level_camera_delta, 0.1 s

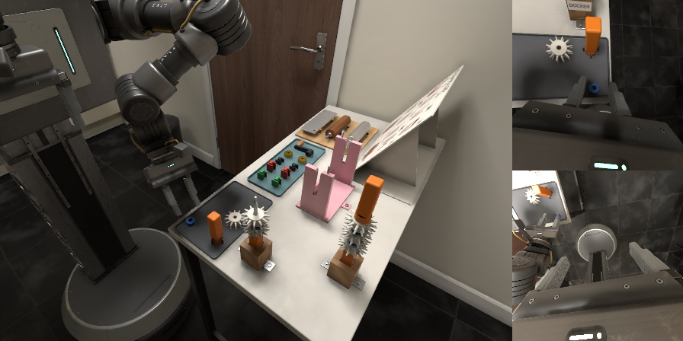R -338 227 363, 0 100 0, -56 0 -83, 110. L -175 491 466, 34 84 -43, -78 0 -63, 40. Base. Camera 562, -1 63 77, 100 1 0

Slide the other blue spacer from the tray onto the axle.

R500500500 L500512501
